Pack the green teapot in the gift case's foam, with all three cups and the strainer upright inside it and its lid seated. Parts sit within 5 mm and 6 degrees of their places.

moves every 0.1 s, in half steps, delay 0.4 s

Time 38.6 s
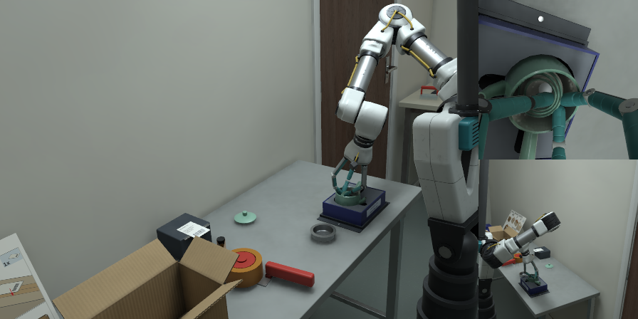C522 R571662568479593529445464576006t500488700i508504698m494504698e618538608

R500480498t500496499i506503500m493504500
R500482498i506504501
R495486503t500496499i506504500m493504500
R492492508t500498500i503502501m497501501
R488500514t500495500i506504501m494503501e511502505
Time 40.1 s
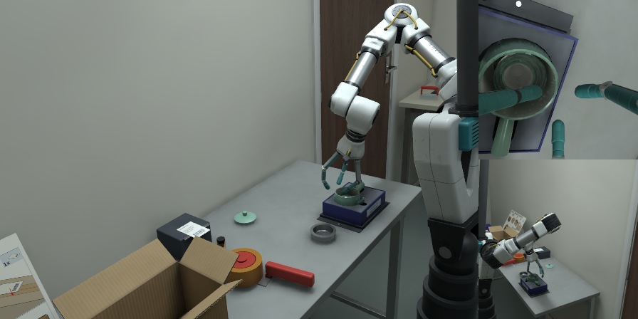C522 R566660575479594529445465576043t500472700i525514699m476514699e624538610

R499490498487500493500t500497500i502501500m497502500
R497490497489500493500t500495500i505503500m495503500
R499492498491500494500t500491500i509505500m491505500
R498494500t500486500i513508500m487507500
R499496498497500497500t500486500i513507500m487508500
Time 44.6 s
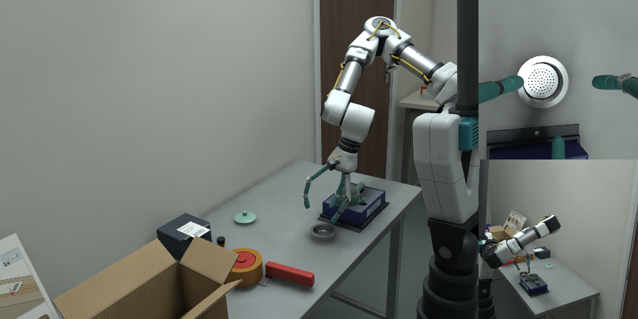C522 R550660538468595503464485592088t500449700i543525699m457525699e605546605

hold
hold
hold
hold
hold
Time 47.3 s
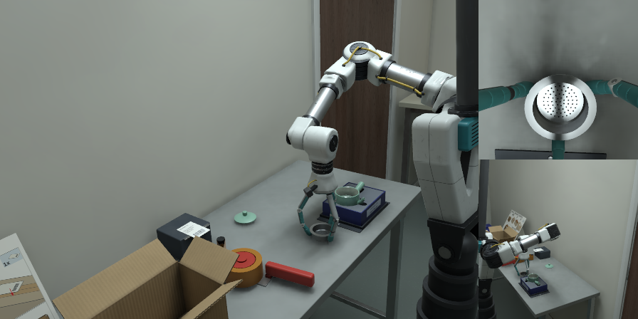C522 R548676534500600500463500593063t500464700i533519700m466519700e590563601

hold
hold
R500472498
R500442498i485493497e521466507
R503404503500502500500e535448509
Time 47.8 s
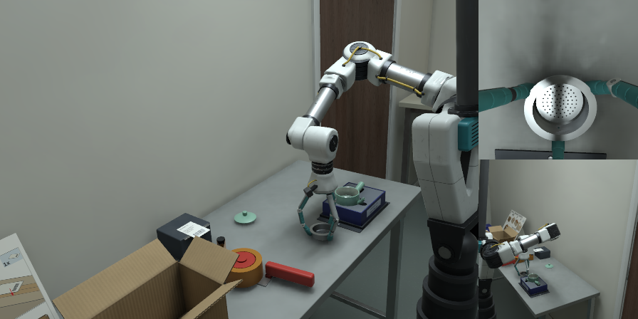C522 R548676534500600500463500593059t500466699i532518699m468518699e590563601

R512384511500504500500e551438517
R533388535500508500500e576442535
R553406562500512500500e600452553
R575442588500518500500e618472566
R584472601500520498500e626490572
R587494606500520498500e633504572
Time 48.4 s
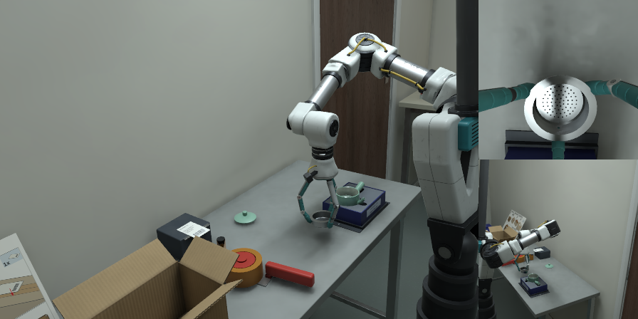C522 R549663535500600500464500593059t500466699i532518699m468518699e595555602

R582502601500518498500e629514563
R568508583500514498500e608516547
R551510560
R529508532
Rt500508499i485494497m515493497
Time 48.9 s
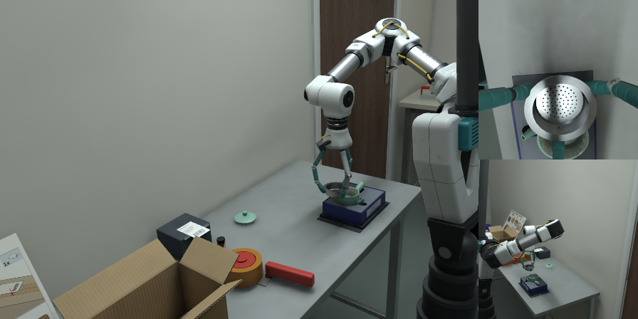C522 R564651553499600500475500597059t500466699i532518699m468518699e620549615

R502500500
hold
hold
R496508493
R493516488
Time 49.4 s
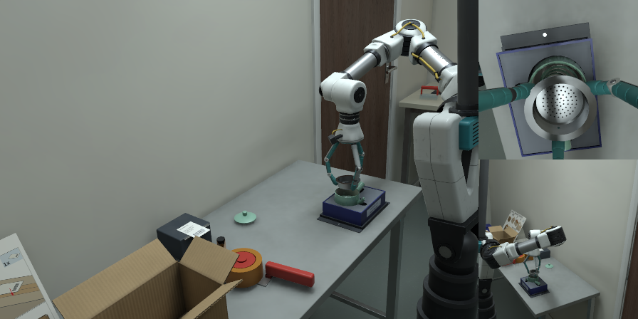C522 R574653566500600500481500598059t500466699i532519699m468519699e636551622

R495522488
R496520493m515494497
hold
hold
hold
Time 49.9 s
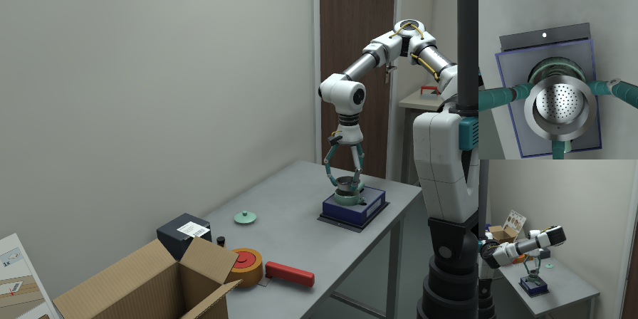C522 R574654565500600500481500598059t500466699i532519699m468519699e634552622

hold
Rt500504500i492497499m508497499
R500500498t500499500i500500501m500500501
Ri501500500m499500500
Rt500499500i501501500m499501500
Rt500498500i501501500m498501500
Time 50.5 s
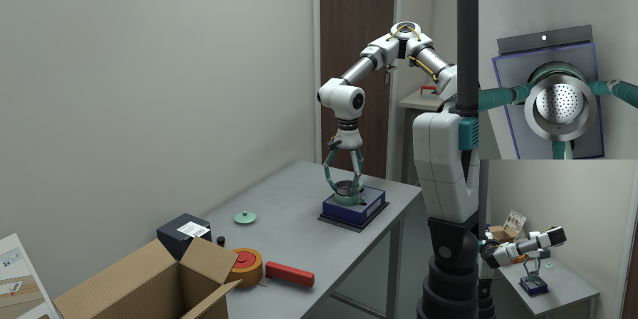C522 R573657565500600500481500598059t500466699i532519699m468519699e633553622

Rt500498500i502501500
Rt500498500m499501500
Ri500500499
Rt500495500i502501500m498501500
Rt500495500m497501500
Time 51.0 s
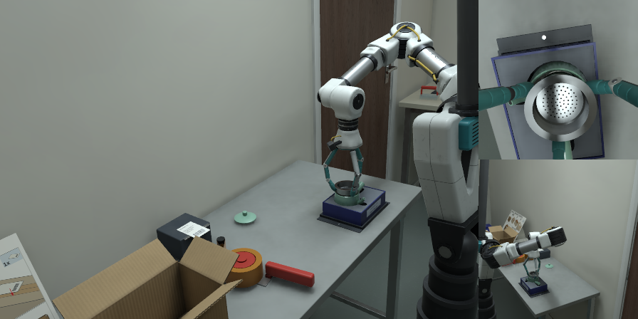C522 R573657565500600500481500598064t500464699i534520700m466520700e633553622

hold
hold
R499500496t500495500i504503500m496502500
R499504496t500494500i505503500m495503500
hold
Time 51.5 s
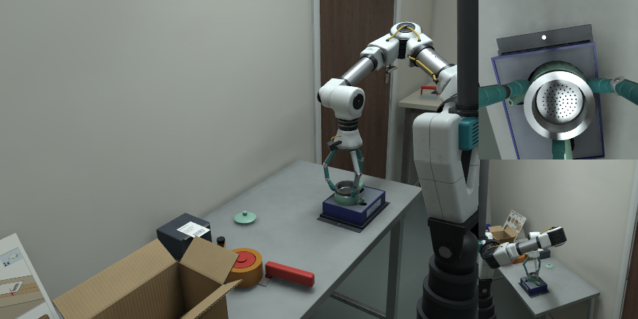C522 R573657565500600500481500598072t500458699i537521700m464521700e633553622

R500502498m498501500
hold
hold
R491484496503500511500
R476470496507500522500t500503500i498498500m502499500
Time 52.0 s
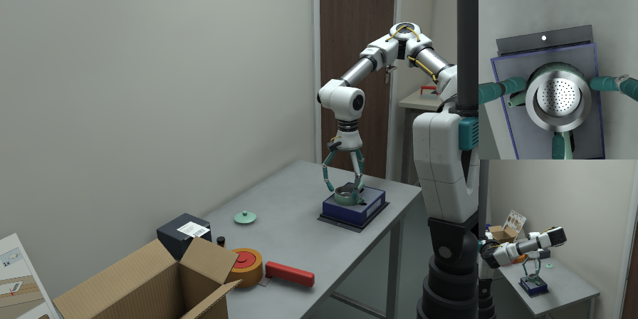C522 R573658565500600500481500598083t500452699i541524700m458524700e632554622

R455468497512502542500t500508500i493496500m507496500
R439476497515502555500t500512500i490494500m510494500e523466489
R422486497519500566500t500512500i489494500m510494500e507472487
R411490495518500568500t500512500i489494500m510494500
R394494495515500565500t500511500i489494500m511494500
R378498495512500559500t500511500i490494500m511494500
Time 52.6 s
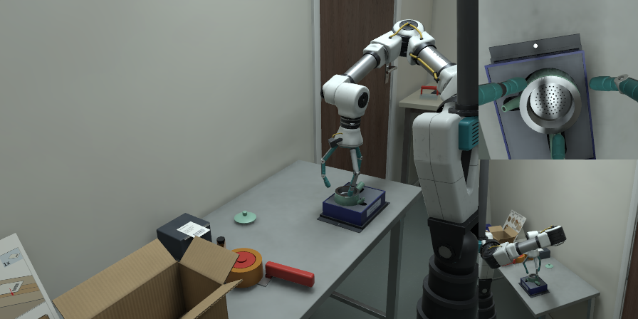C522 R569654565489599503482495598078t500455699i539523700m460523700e635551622

R367504498508500543500t500503500i496497499m504498499
R360508499503500530500t500507498i491494497m509495497e422542489
R357510502t500502500i498499500m502499500
R357514502497498503500t500503500i496498500m504497500
R363522505494500484500t500498502i502502502m498501502
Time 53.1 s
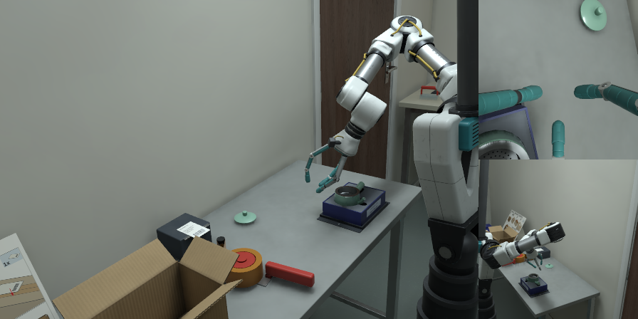C522 R546652566445582514489476596039t500474699i522513700m477513700e629549619

R369528505490500467500t500501500i498499500m502499500
R381530506488500450500t500500501i502501500m499501500
R394532503486500441500t500501500
R411532501485500437500i502501500m498501500
R424532500485500437500
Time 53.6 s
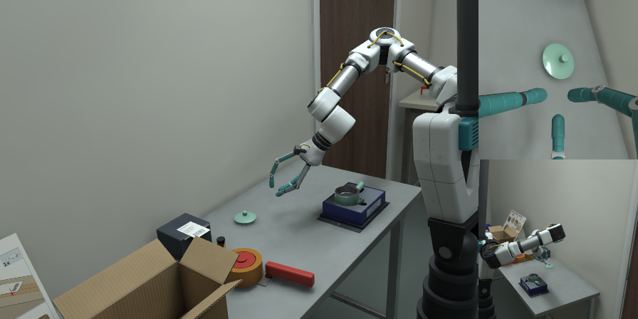C522 R515655566437577514492475597028t500478699i517510699m483510699e611556614

R438528499485498443500
R447524497487498452500
R466516498492500467500
hold
R496500499
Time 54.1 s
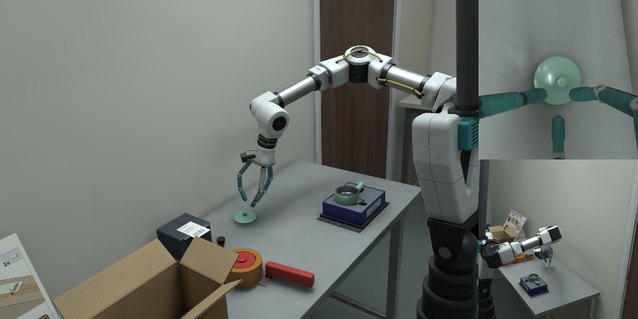C522 R495664567477597506485490598030t500479700i518510699m482511699e589569601

hold
hold
R500510500
R502520500
R502530500
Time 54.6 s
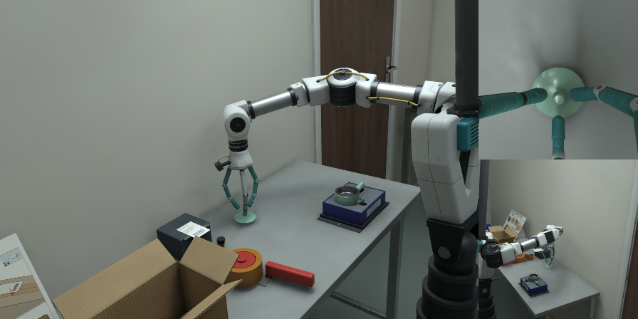C522 R490667567501600500483500599030t500479700i518510699m481511699e575580588

R502528500
R500518498
hold
hold
Rt500503500i498499501m501499501
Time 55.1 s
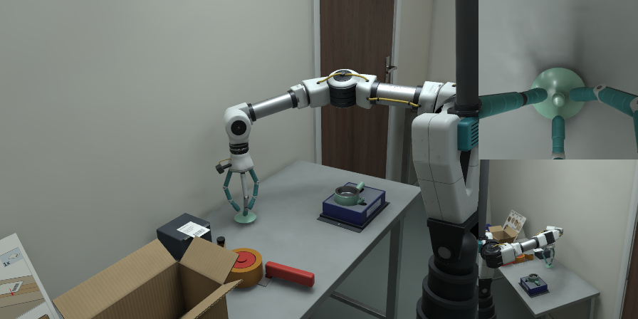C522 R490671567500600500483500599030t500479700i518510699m481511699e575582588

Rt500505500i497498501m503498501
Rt500505500i496498500m504498500
Rt500505500i495497500m505497500
Rt500505500i495497500m505497500
Rt500505500i495497500m505497500
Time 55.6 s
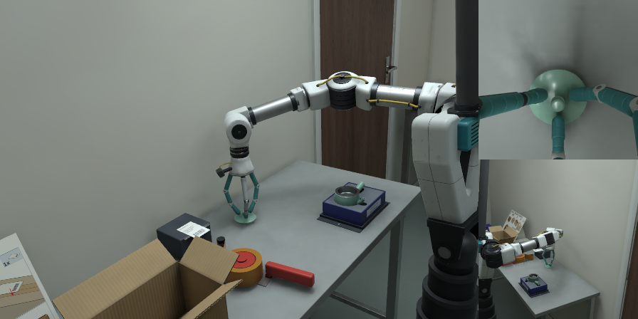C522 R490673567500600500484500599028t500481700i518510700m482511700e575583588

Rt500505500i495497500m505497500
Rt500501499i498499499m501499499
Rt500506498i492495497m508496497
Rt500511496i486492494m514492494
Rt500515495i482489492m518490492
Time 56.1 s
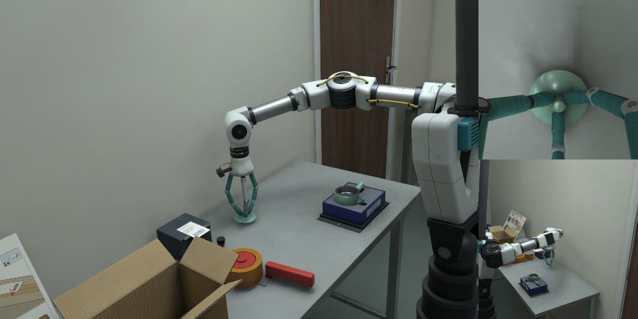C522 R490673567500600500484500599013t500488700i511506701m488507700e575583588

hold
Rt500513495i482490492m518490492
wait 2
R500468498
R502434499
R506390499
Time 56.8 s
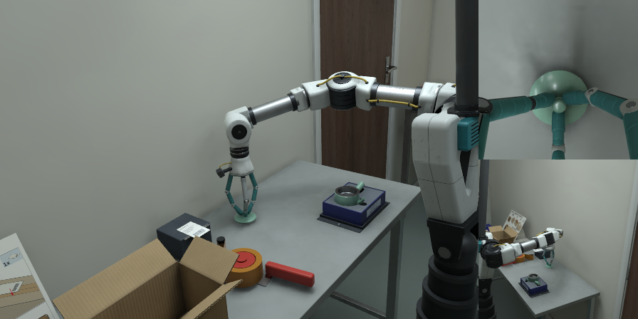C522 R490673567500600500484500599010t500490699i510506700m489506699e575583588

R519368498
R552374498
R591398498
R628438499
R648468499
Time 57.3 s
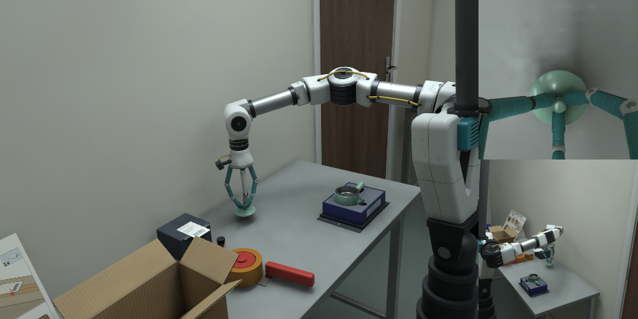C522 R490664567500600500483500599010t500490699i510506700m489506699e576578589

R657490497
R659496498e609464574
R660498496e611468567
R660498496e609476558
R660502496e612486554
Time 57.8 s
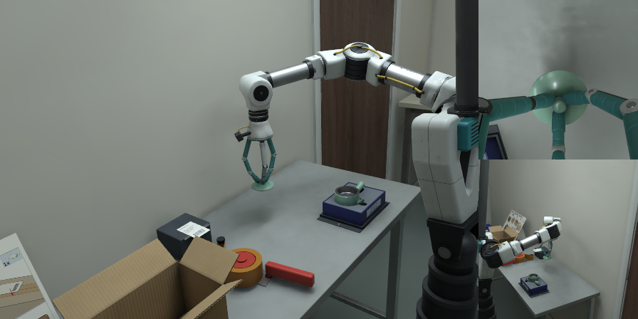C522 R509645567499600501483499599010t500490699i510506700m489506699e592562602

R657502497e614492549
R653502497e615494543
R645504497e611498535
R622508497
R594512496499500496500
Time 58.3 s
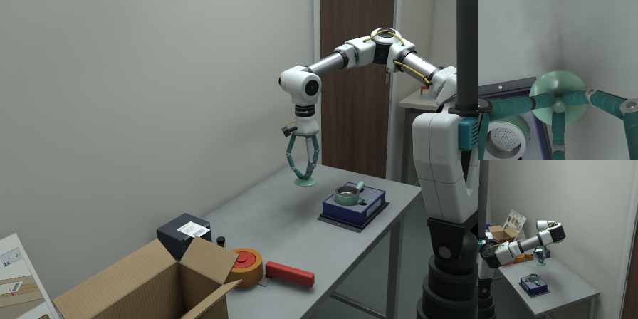C522 R540644567498600501483499599010t500490699i510506700m489506699e616555617

R555510495i481490492
hold
hold
hold
hold
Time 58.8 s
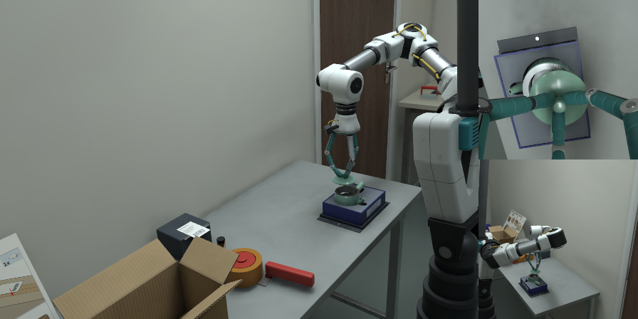C522 R573646567499600500483499599010t500490699i510506700m489506699e639554624

R491506487
R481514479
R481526479
R487532485
R498530493
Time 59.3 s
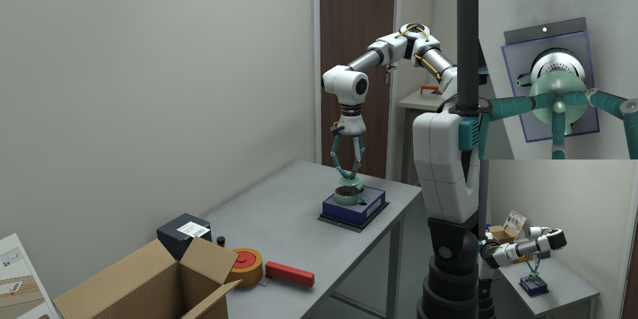C522 R576647567500600500483500599010t500490699i510506700m489506699e640555625

R501524496
R500514498
hold
R499500496
hold
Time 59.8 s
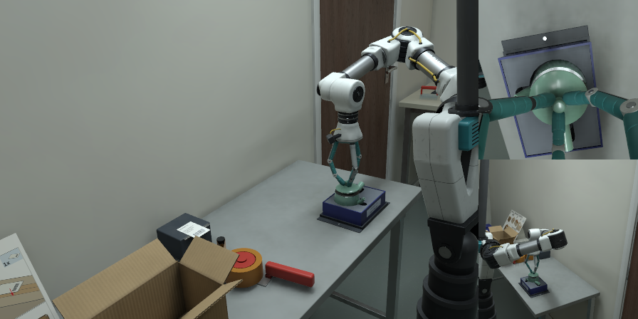C522 R573652564501600500483500599010t500490699i510506700m489506699e634557624

hold
hold
R500500498
R500502498
hold
hold
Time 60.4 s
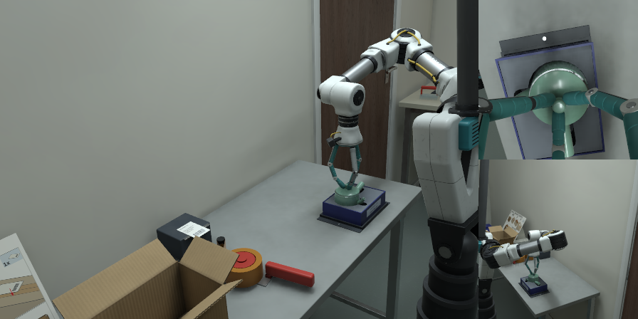C522 R573654564500600500483500599010t500490699i510506699m489506699e633558624

R500498498
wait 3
Rt500507498i488494496m511494496
Rt500501500i498499500m502499500
Rt500499500i501500500m499500500
Rt500499500i501501500m499501500
Rt500498499i502501499m499501499
Rt500498500m498501500
Rt500493500i505503500m495503500
hold
Rm497501500
hold
R499490496t500496500i504502500m497501500
R499468496501500502500m497502500
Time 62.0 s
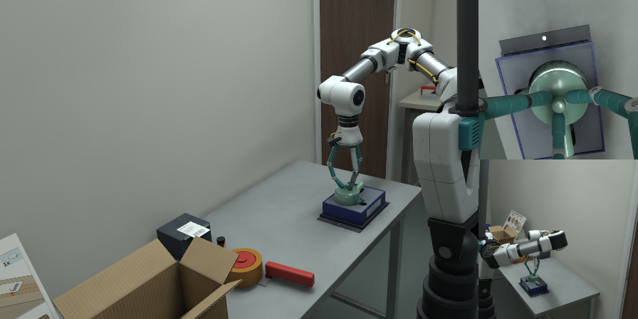C522 R573654564500600500483500599022t500483699i515509699m484509700e634558625

R499442496503500511500t500496500m497502500
R501422496509500529500t500492500i506503500m494504500
R505414497516500545500t500488500i510506500m489506500e590448493
R507416498523500559500t500489500i510506500m490506500
R507426498522500561500
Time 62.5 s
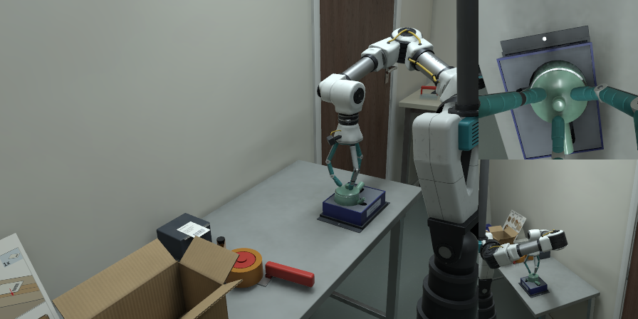C522 R573651564499600500483500599033t500477699i520512700m480511700e634558624

R503440497519500556500
R500456498514500543500
R499474498508500525500
hold
hold
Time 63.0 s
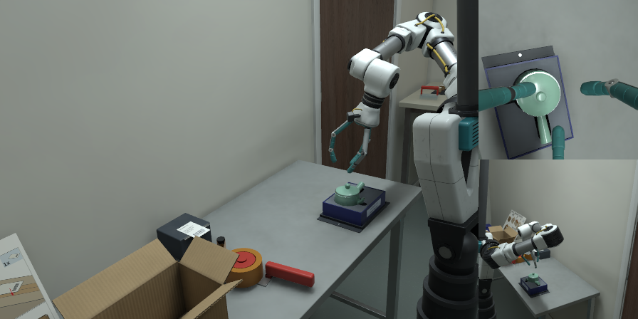C522 R572634565464592513487481597059t500464699i531518700m469518700e651547622

hold
hold
hold
hold
hold
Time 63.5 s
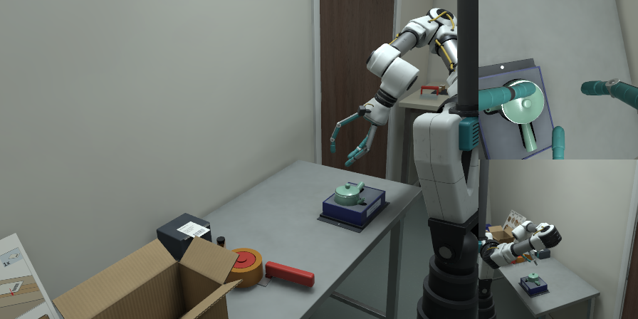C522 R571629566450585517490475596060t500464699i531518700m469518700e658545621

hold
hold
hold
hold
hold
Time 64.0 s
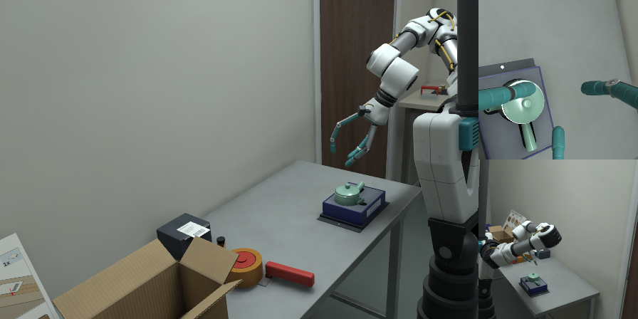C522 R571629566450585517490475596060t500464699i531518700m469518700e658545621

hold
hold
hold
hold
hold
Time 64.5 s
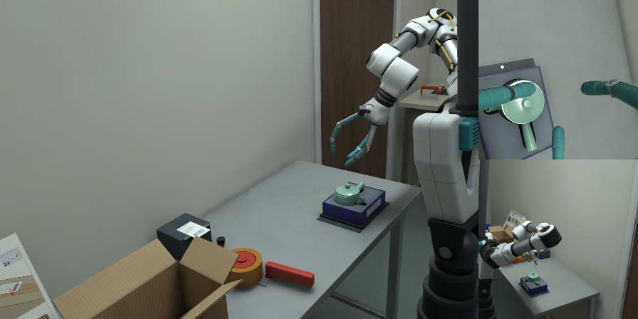C522 R571629566450585517490475596060t500464699i531518700m469518700e658545621

done
